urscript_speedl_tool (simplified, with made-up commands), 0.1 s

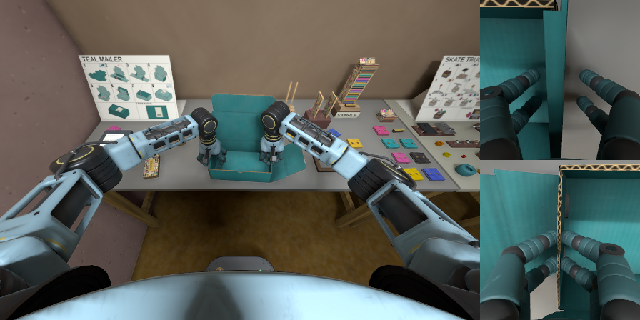R 125 533 384, 9 100 -1, -100 9 5, 0, tips 18 -7 131, 19 8 129, -19 6 128, -19 -8 129. L -114 564 397, 0 100 0, -100 0 6, 44, tips 19 30 131, 19 -31 131, -19 -31 131, -19 30 131. Base. Head 0 54. Camera 1407, 0 81 58, 100 0 0

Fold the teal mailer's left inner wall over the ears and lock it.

right: speedl(in_tool([0.000, 0.000, 0.000, 0.00, 0.00, 0.00]), a=5)
right: rq_move(255)
right: set_thumb([0.000, 0.000, 0.000])
right: set_index([0.000, 0.000, 0.000])
right: set_middle([0.000, 0.000, 0.000])
right: set_ring([0.000, 0.000, 0.000])
left: speedl(in_tool([0.001, -0.015, -0.121, 0.18, 0.08, 0.00]), a=5)
left: rq_move(153)
left: set_thumb([0.000, 0.000, 0.000])
left: set_index([0.000, 0.000, 0.000])
left: set_middle([0.000, 0.000, 0.000])
left: set_ring([0.000, 0.000, 0.000])
set_base([0.000, 0.000, 0.00])
set_head([0.00, 0.00])
